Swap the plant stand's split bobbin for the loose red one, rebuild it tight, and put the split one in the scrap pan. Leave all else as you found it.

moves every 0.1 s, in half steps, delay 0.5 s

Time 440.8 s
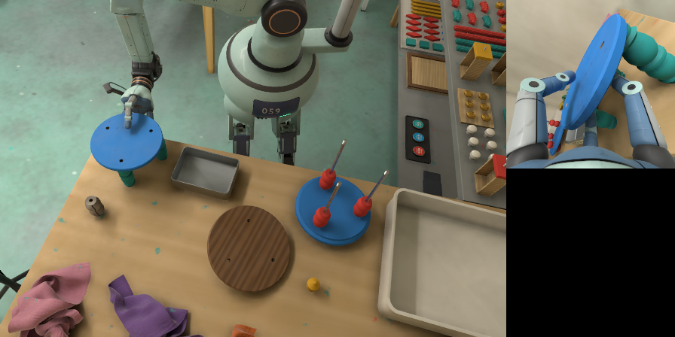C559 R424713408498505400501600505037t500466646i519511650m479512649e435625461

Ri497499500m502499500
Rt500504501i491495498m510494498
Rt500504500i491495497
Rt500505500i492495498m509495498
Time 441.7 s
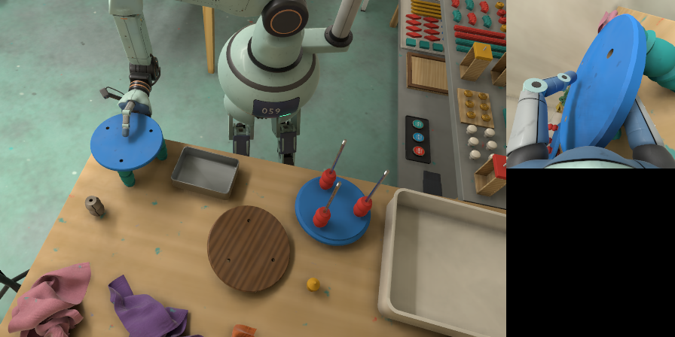C559 R424712405497509400501600509018t500469647i508505647m490506648e436621458

Rt500506500
Rt500509496i488493493m513492492
Rt500526485i469482473m532481471
Rt500538471i458476449m542475446
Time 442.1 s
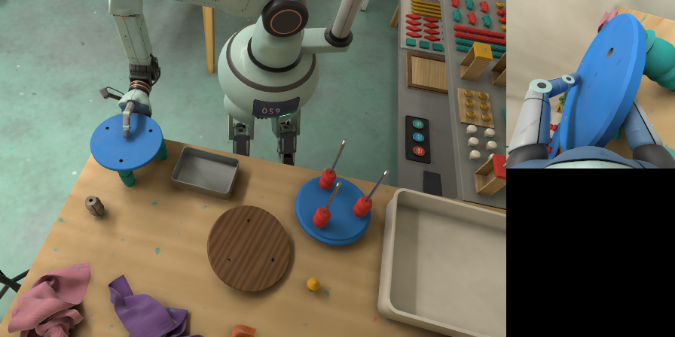C559 R424713405497509400501600509011t500476647i508504647m494504648e436622458

Rt500540467i456476441m543475438
Rt500540468m543475438
Rt500539469i457476443m543475439
Rt500539470
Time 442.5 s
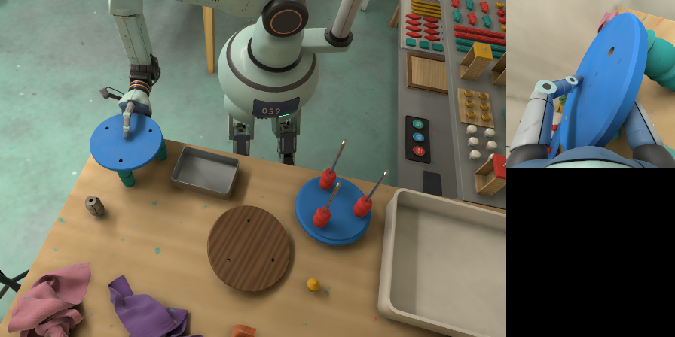C559 R424712405497509400501600509006t500480647i507503647m496503647e436622458

hold
hold
Rm543474439
R500498500
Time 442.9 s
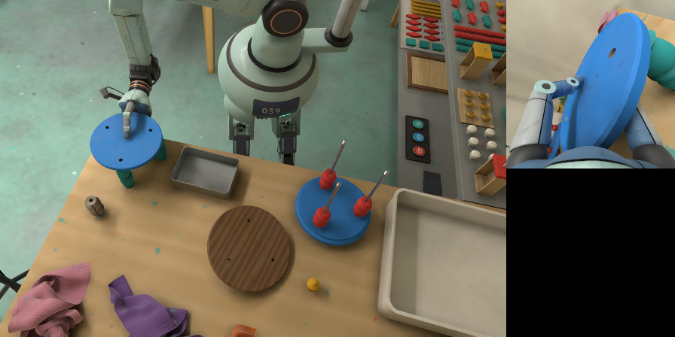C559 R424712405497508400501600508003t500482645i505503645m497503646e436621458

R500478500
R500454498
R504438499500496500500
R513430496500490500500
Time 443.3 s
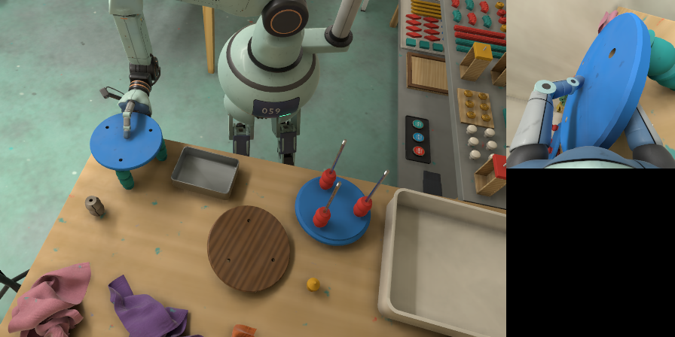C559 R424712405497508400501600508003t500482645i505503645m497503646e436621458

R534430489500480500500
R559432482500472500500
R573440480500466500500
R576450478498464500500
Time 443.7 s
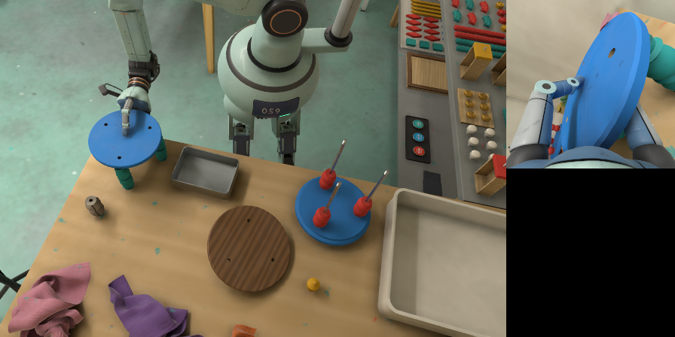C559 R424708405497509400501600509003t500482645i505503645m497503646e438617458

R574458478498462500500
R574464478498462500500
R572468478500462500500
R570472477500462498500
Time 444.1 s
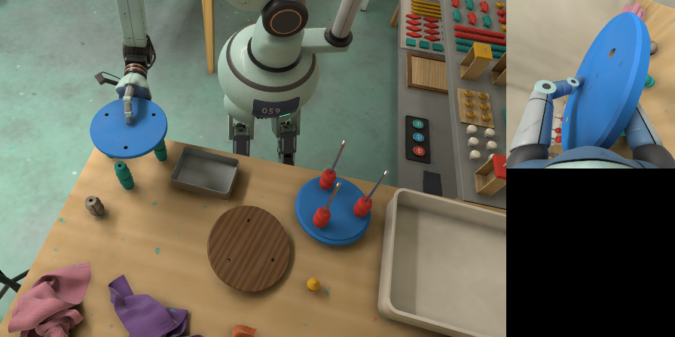C559 R434691402514510401499600510003t500482645i505503645m497503646e447600455

R570472477498462498500
R567474479498464500500
R567476479500462500500
R572476478500462500500
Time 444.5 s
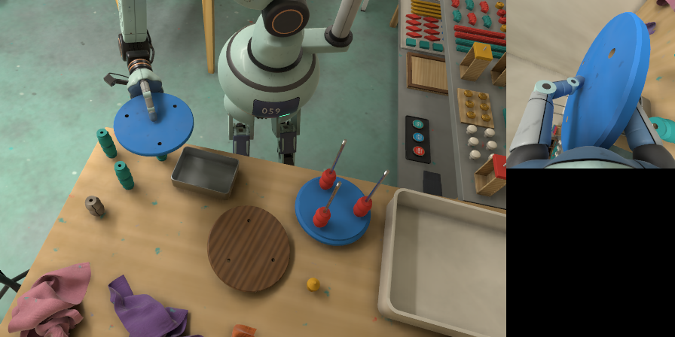C559 R451682397540509409497600509003t500482645i505503645m497503646e453593449

R572476476498464500500
R574478476498464500500
R576478474500462500500
R578478474500464500500
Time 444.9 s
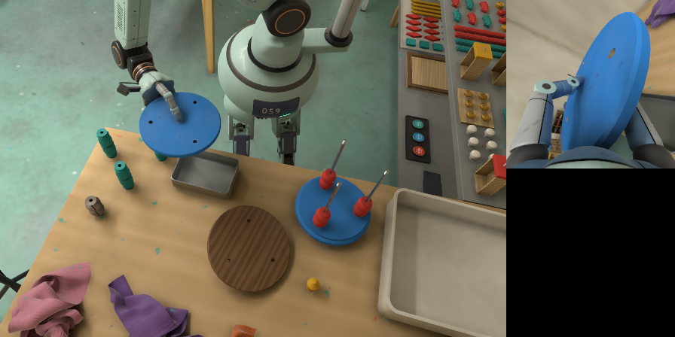C559 R467677393563509423495600508003t500482645i505503645m497503646e460590440

R584478473500464498500
R591478472500464498500
R595478471500468500500
R597480471498474500500
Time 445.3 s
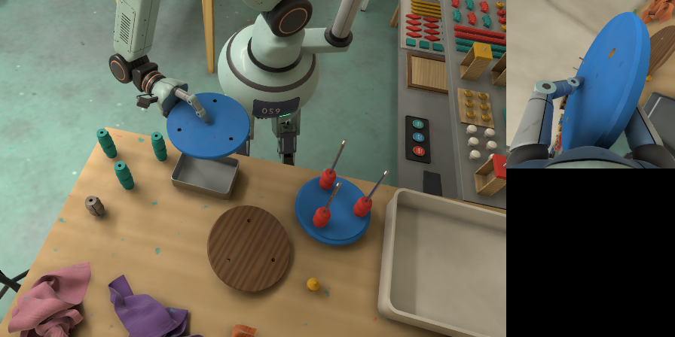C559 R484672388582509444493600506003t500482645i505503645m497503646e468587431

R597482471498484500500
R597484471500494500500
R597486473
R601488473
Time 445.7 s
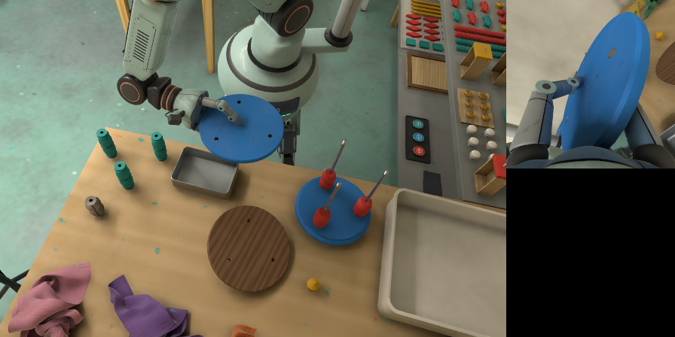C559 R503667383594509468492600504003t500482645i505503645m497503646e480584421

R601492473
R597498473
R595504473
R590512474
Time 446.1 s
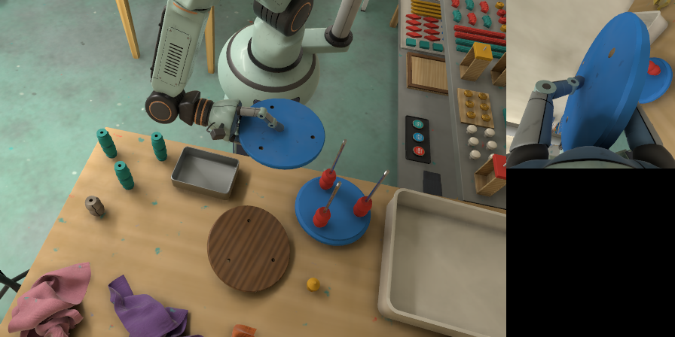C559 R525663377597509479491600503003t500482645i505503645m497503646e494580417

R576522478
R557532484
R532538490
R509536495
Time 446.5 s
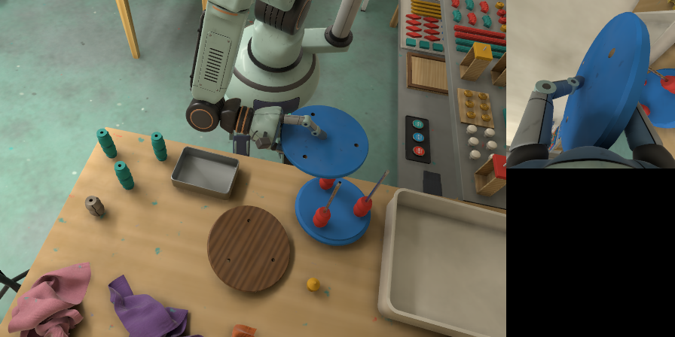C559 R547662371597509479491600503003t500482645i505503645m497503646e507577414

R500522498
hold
hold
hold
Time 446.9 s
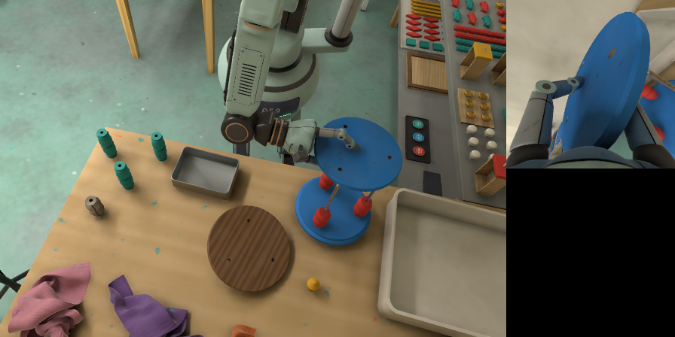C559 R563667367597509479491600503003t500482645i505503645m497503646e513581408

R498502500502500498500
R498506500
R500508498
R500508500
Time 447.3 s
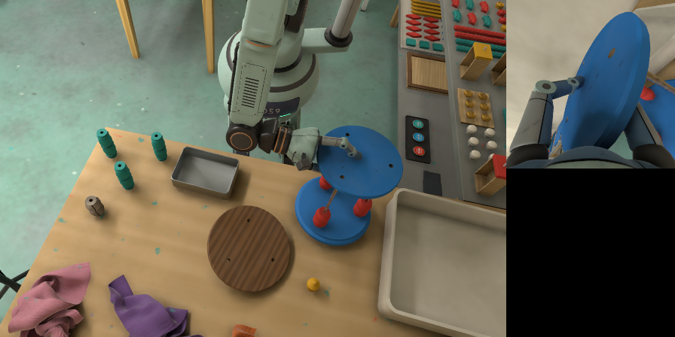C559 R563671367597509478491600503003t500482645i505503645m497503646e512583406

R500506500
R500506500
R500506500
R500506500
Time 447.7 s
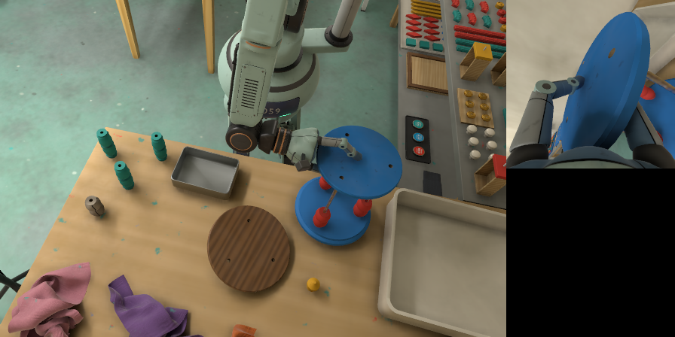C559 R563672366597509478492600504003t500482645i505503645m497503646e512585405

R500504500
hold
hold
R500506502
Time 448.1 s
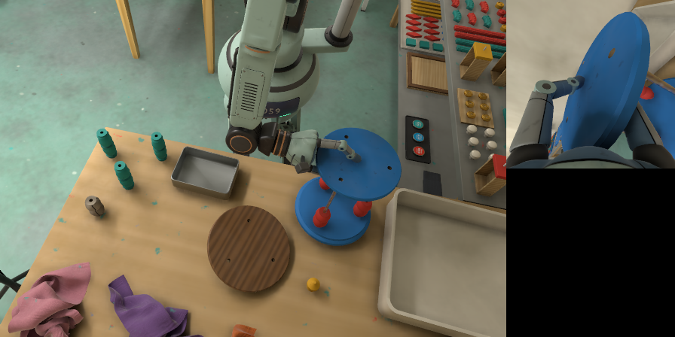C559 R563674366597509478492600504003t500482645i505503645m497503646e512586404

R500514502
R500516500
R500512500
R500506500
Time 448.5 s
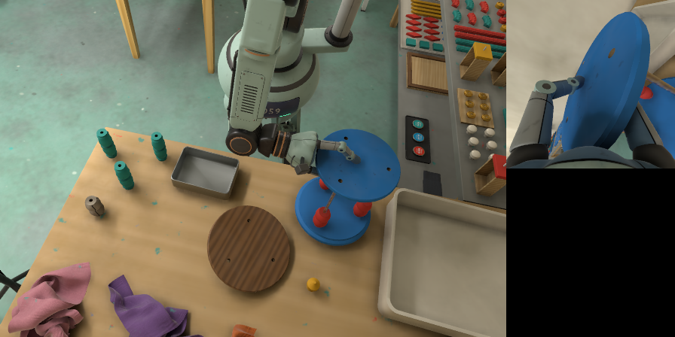C559 R563675366597509478492600504003t500482645i505503645m497503646e511586403

R500502500
hold
hold
R500520500
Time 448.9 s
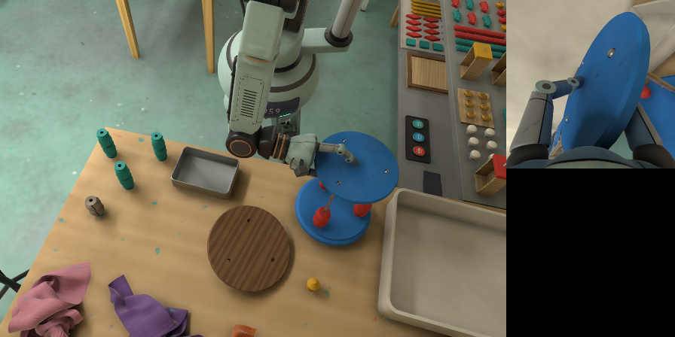C559 R563678366597509478492600504003t500482645i506503645m497503646e511589401

R500542500
R500556500502502498500
R500562500
R500566500500500500500
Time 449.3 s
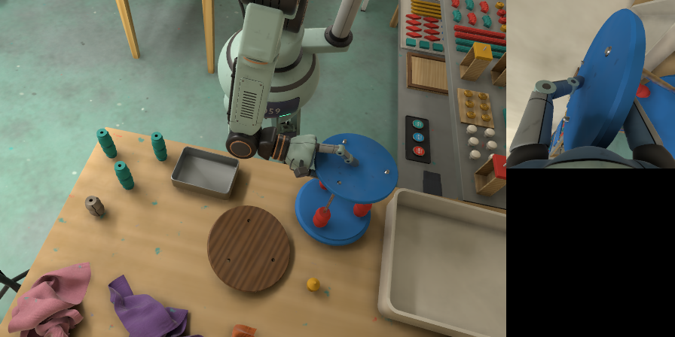C559 R563678366597509478492600503003t500482645i506503645m497503646e511589401

R500566500
R500566500
R500564500
R500552502
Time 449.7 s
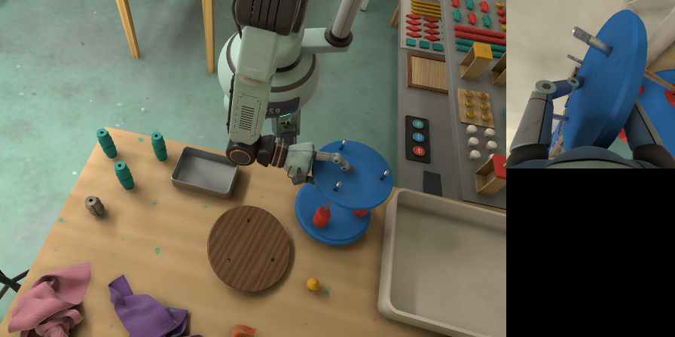C559 R563690366597508478493600504003t500482645i506503646m497503646e509599394

R500540502
R500528500
R500520500
hold
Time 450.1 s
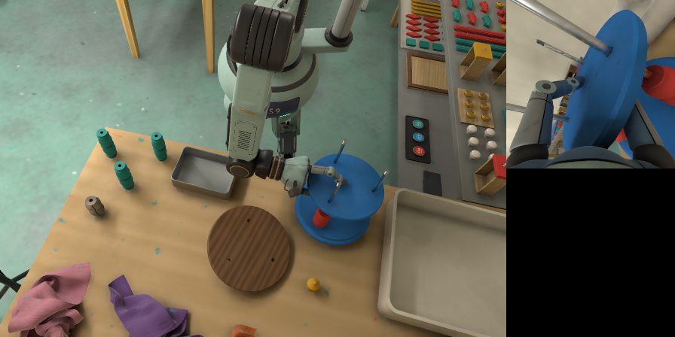C559 R563704366597508478493600504003t500482645i506503645m497503646e507613386

R500502500
hold
hold
Rt500507494i480489486m521486482
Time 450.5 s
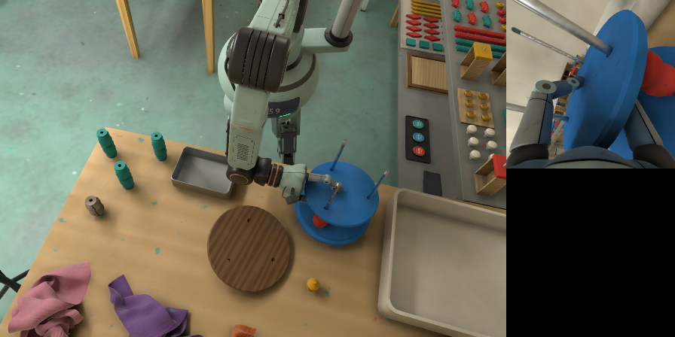C559 R563711367597508478493600504003t500482645i506503645m497503646e507619384

Rt500477498i501501501m496501500
Rt500479497
Rt500477497
Rt500495501i500501500
Rt500506503
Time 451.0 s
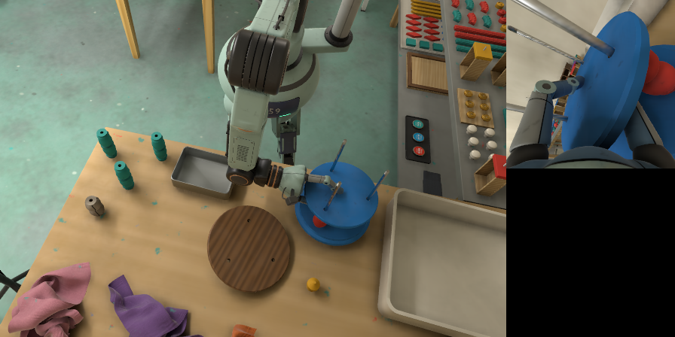C559 R563711366597508478492600504003t500482645i506503646m497503646e507619384

Rt500510504i500498500m502497499
Rt500508502i500497500m503496499
Ri500496499m503495498
Ri499495499m503494498
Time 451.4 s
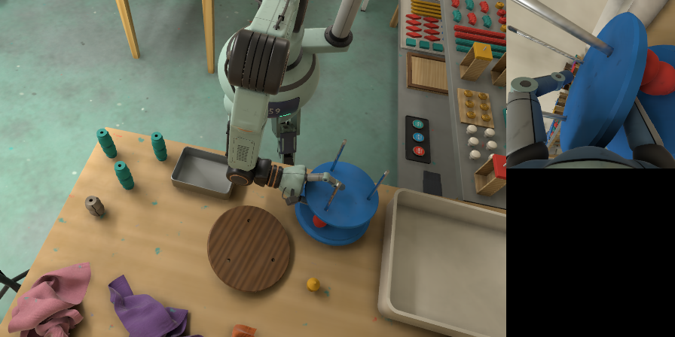C559 R563711366597508478492600504024t500457642i507505647m492505647e507619384

Ri498496498
hold
R500502500i499502500m499502500
R500508500497500495500i500501500m500501500
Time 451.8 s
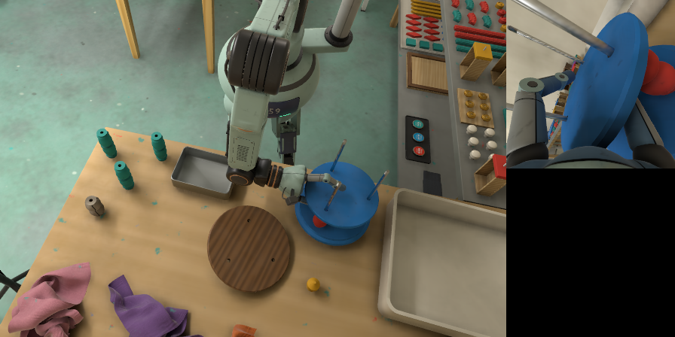C559 R563711366597508478492600504017t500467646i508504647m493504647e507619384

R496514501495500493500t500499500i501501500m499501500
R477510505497500495500t500495500i506502500m495502500
R458504510t500489500i520512500m479512500
R446500513t500493500i519512500m480512500
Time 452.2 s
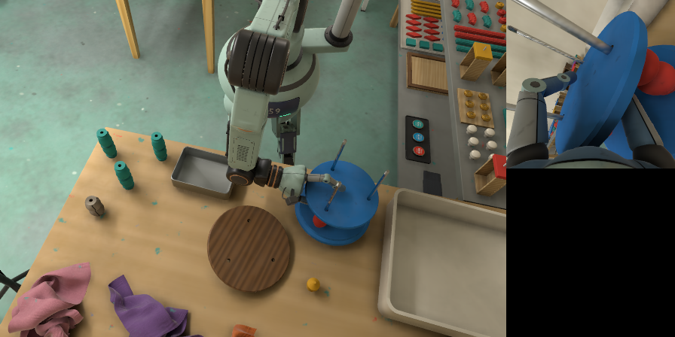C559 R563711366597508478492600504015t500468646i508501646m494501646e507619384

R438500514t500499500i514510500m485510500
R435500515t500506501
R437500516t500508501i502502500
R435500515t500506500
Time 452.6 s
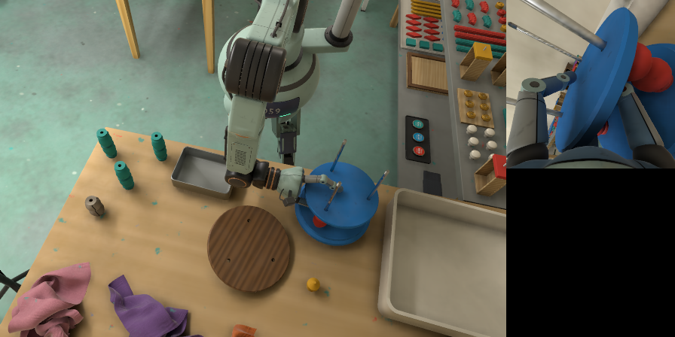C559 R560713367597504478496600502022t500465646i511504647m490504646e502624384

R433498515498498502500
R425492520490494511500
R416486525485488520500
R409478528478482529500
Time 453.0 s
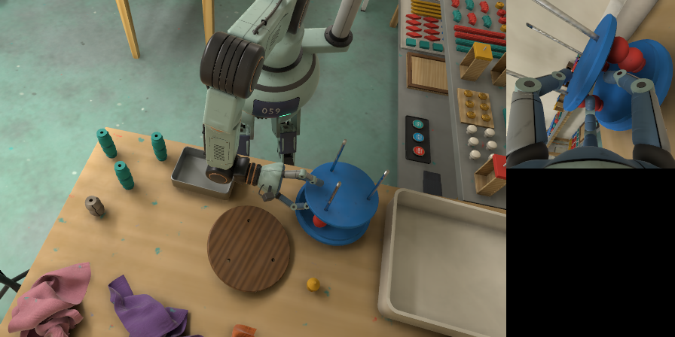C559 R547713370597505478496600502050t500463647i528516647m473515647e490624387

R407472532473478537500
R405466533468474544500
R407466534465470546500
R411468532465466548500
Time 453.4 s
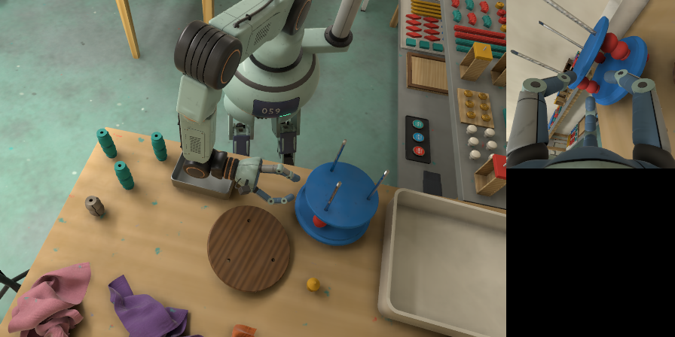C559 R531712375598509480490599497048t500468646i528516647m472516647e479619395

R413470530465464548500
R417472529467464546500
R419472529467462548500
R421474530469462548500
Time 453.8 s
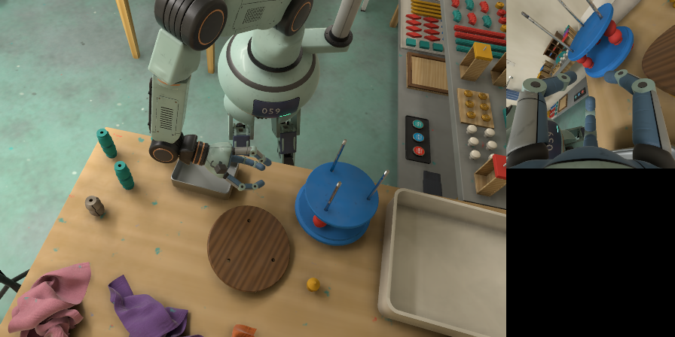C559 R510707382594534491465590473048t500468646i528516647m472516647e475602407

R423476530473460547500
R423478532475458547500
R421480533475458547500
R414482535477456549500
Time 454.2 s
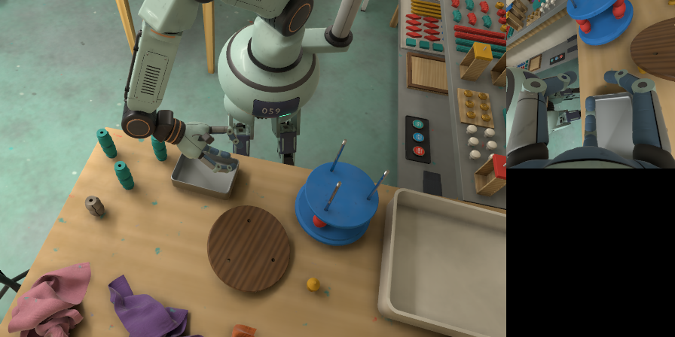C559 R490701389577563501449563441048t500468646i528516647m472516647e480587418

R412488536481454548500
R410496536486456546500
R414508535488460543500
R434526527491468533500
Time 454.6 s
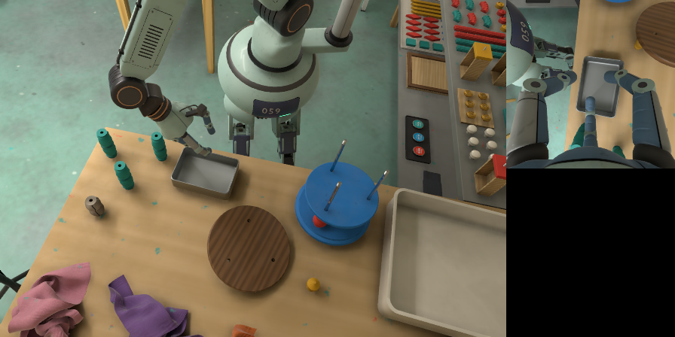C559 R472697396550587504454530416048t500468646i528516647m472516647e487576428

R453542518494476525500
R477546509498486518500
R494538501499494510500
R502522500
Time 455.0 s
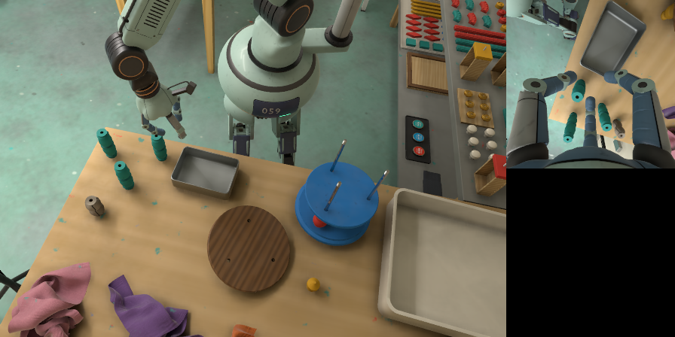C559 R451695404516599502478506403048t500468646i528516647m472516647e491570435

hold
hold
hold
R500520498500502500500
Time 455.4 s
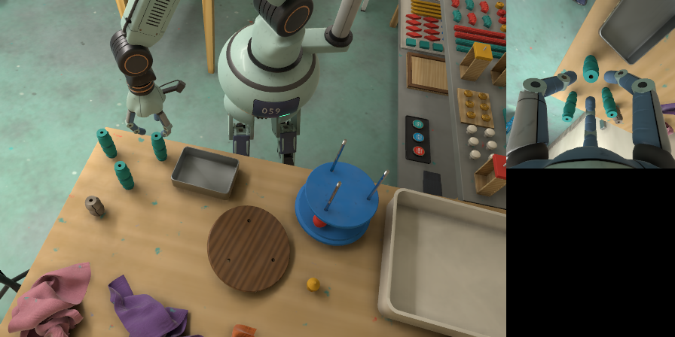C559 R442704408500600500492500400048t500468646i528516647m472516647e488572433

R501540496500506500500
R499552496500508500500
R498556498500508500500
R500550500
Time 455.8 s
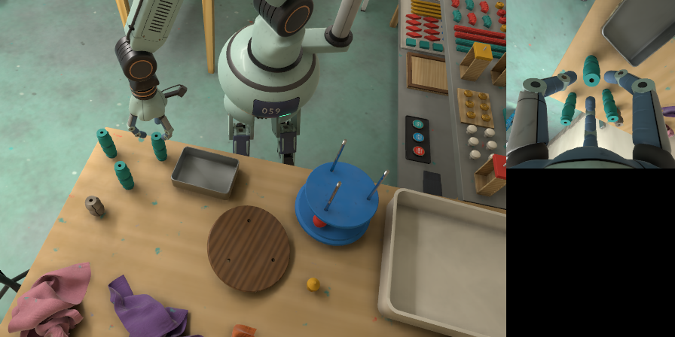C559 R442705408499600499493499400048t500468646i528516647m472516647e488573433

R500536500
R500520500
hold
hold
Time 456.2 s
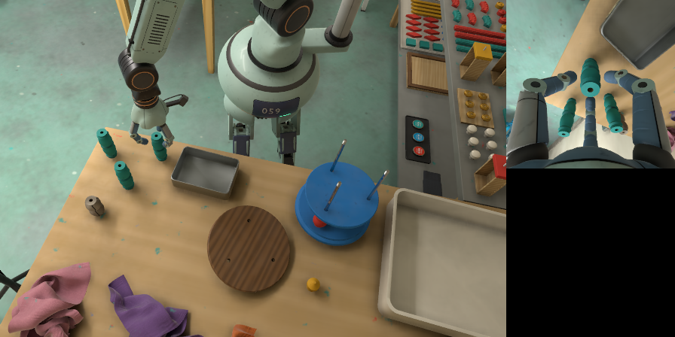C559 R442716407499600500488500401048t500468646i528516647m472516647e481579428

hold
Rt500511500i489494500m511494500
R502498502
Ri493496500m507496500
